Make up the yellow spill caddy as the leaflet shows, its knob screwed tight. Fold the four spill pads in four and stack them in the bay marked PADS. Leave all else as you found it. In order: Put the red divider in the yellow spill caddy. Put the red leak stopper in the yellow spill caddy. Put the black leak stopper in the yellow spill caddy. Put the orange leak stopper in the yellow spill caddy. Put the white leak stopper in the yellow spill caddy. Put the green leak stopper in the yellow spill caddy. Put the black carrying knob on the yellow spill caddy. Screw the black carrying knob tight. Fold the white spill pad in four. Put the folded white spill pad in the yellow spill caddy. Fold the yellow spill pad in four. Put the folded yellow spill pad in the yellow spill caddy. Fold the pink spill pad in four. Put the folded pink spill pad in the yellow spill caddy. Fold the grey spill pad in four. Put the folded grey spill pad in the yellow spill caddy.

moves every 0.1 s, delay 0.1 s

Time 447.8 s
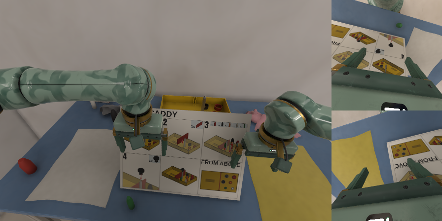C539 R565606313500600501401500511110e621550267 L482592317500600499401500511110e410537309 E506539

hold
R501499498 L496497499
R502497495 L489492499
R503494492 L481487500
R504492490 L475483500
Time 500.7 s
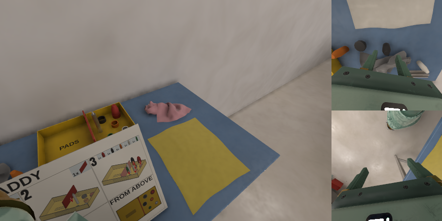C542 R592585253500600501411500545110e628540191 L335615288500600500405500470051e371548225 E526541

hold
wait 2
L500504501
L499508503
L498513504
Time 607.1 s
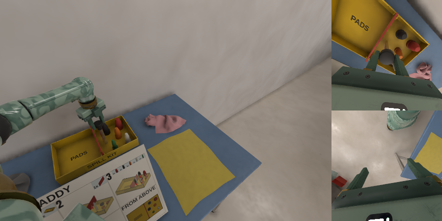C542 R596585260500600501411500545110e630542197 L419634377501600501561498579041e391567310 E526541

L500500499499540500500
L500500499499539500500
L500500499499539501500
L500500499499539501500
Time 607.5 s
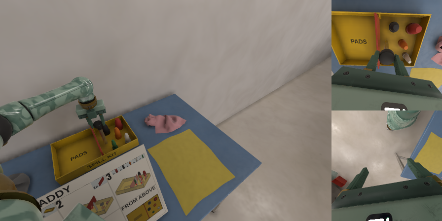C542 R596585260500600501411500545110e630542197 L419634377502600501595498531041e391567310 E526541

L499500500499539501500
L499500500498539501500
L499500500499536501500
L499500500500521500500
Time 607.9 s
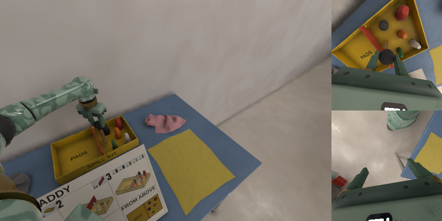C542 R596585260500600501411500545110e630542197 L419634377501600499596499473041e392569310 E526541

L499500500500507500500
hold
hold
L500500500500500500521
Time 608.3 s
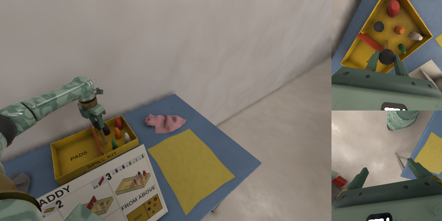C542 R596585260500600501411500545110e630542197 L419634377501600499589499455041e392569310 E526541

hold
hold
hold
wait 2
L500499500500494500500
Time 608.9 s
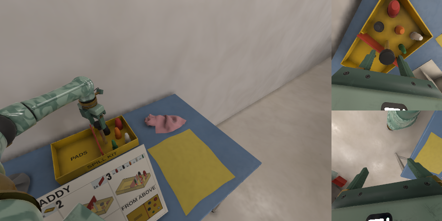C542 R596585260500600501411500545110e630542197 L419634377501600499589499455062e392569310 E526541

L500499500501473500500
L500500499501452500500
L500500499501442500500
L500499500502441500500
